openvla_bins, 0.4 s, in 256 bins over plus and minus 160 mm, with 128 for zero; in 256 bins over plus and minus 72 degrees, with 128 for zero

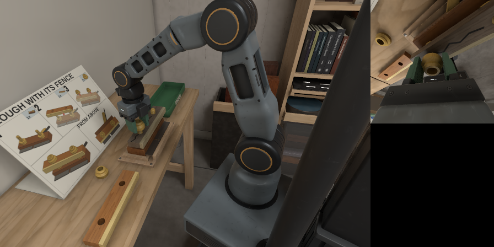R -164 4 764, 3 81 59, 63 -47 62, 43. Base. Camera 580, -2 -81 -59

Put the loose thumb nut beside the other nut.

112 115 95 129 151 144 80 128 128 128
